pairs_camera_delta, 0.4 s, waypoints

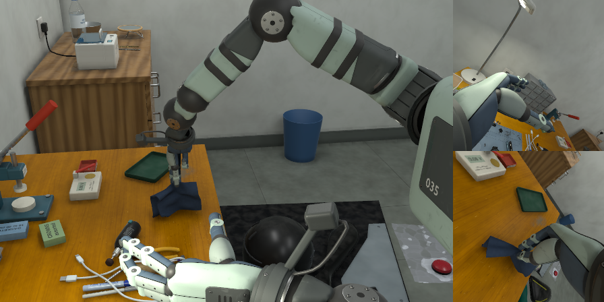R -120 69 1107, 2 97 25, -14 -24 96, 2, tips 12 28 106, 20 42 105, 6 44 106, -8 35 51. L -56 87 494, -45 -42 79, 89 -23 39, 81, tips 13 10 103, 18 -89 104, 3 -89 105, -11 -90 102. Camera 628, 0 -90 -44

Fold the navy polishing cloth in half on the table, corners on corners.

R: position x=-5 y=+0 z=+38 rotation rx=-1.0 ry=+0.0 rz=-0.1 grip=-2 thumb thumb_x=+1 thumb_y=+8 thumb_z=-2 index index_x=-1 index_y=-4 index_z=-1 middle middle_x=+0 middle_y=-3 middle_z=-1 ring ring_x=+0 ring_y=+0 ring_z=+0 | L: position x=+0 y=+0 z=+0 rotation rx=+0.0 ry=+0.0 rz=+0.0
